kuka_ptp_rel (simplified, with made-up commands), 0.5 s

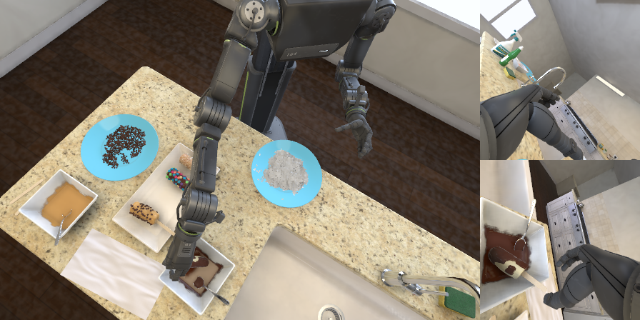R joints 54 31 -7 53 4 -64 -9, 672 -536 131, -2 -45 -90, 98 -20 8, 50, tips 13 8 105, 20 70 106, 5 71 105, -9 34 55, -18 33 50. L joints -5 14 -24 133 -5 -23 105, 460 26 225, 45 -88 13, -88 -46 -9, 81, tips 13 10 103, 18 -89 104, 3 -89 105, -11 -90 102, -24 -88 86. Torso joints 815. Camera 712 -442 870, -36 18 -92, 23 97 10

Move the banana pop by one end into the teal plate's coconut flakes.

R: PTP_REL {A1 0.48, A2 -0.17, A3 -0.10, A4 -5.39, A5 0.34, A6 3.72, A7 -0.91}
R: GRIP(38.0)
R: SET_thumb({thumb_x -0.1, thumb_y 6.1, thumb_z 0.0})
R: SET_index({index_x 0.0, index_y -4.5, index_z 0.0})
R: SET_middle({middle_x 0.0, middle_y -6.3, middle_z 0.0})
